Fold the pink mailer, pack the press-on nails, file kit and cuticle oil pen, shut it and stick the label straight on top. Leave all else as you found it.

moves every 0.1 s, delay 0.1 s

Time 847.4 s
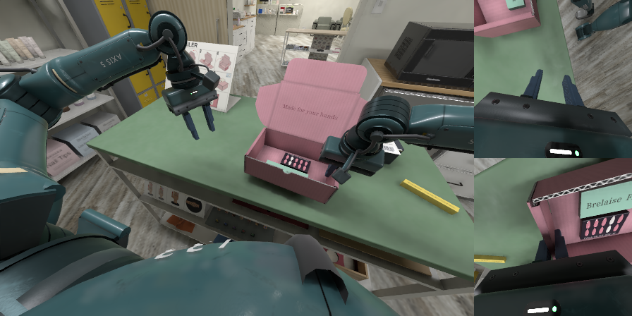C546 R565588321512597523411500546009e614518261 L475565339516599494423508437040e399534317 E521546

hold
E493499
E471498
E440497
E416496
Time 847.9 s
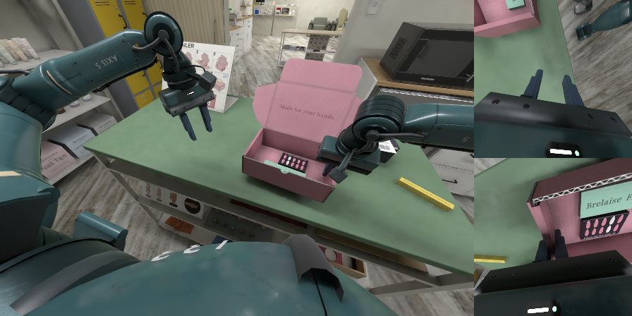C546 R559588325510597523408500540009e611519268 L468565337516599495427508432040e394534310 E517545

E410496
E428497
hold
hold
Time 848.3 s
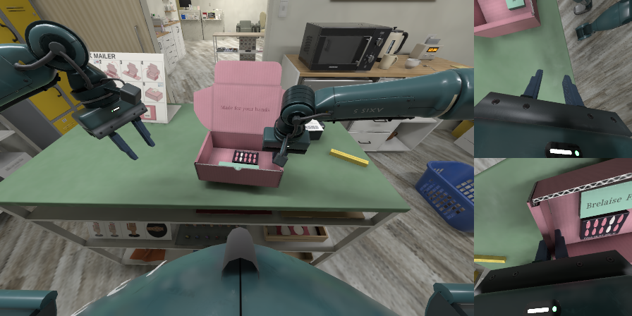C545 R523589340501597526400500506009e591519305 L433565320517599501455508411040e373534269 E497544

hold
hold
hold
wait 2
R498513500
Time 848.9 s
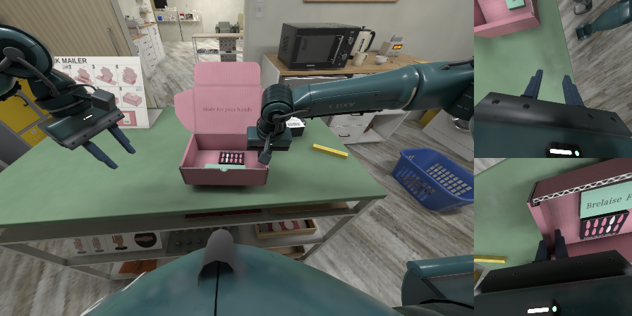C545 R518589341500597526400500502009e589519308 L430565317517599501459508409040e371534264 E495544

R497524499500499500500
R498521499
R499511500
R500507500501500501500
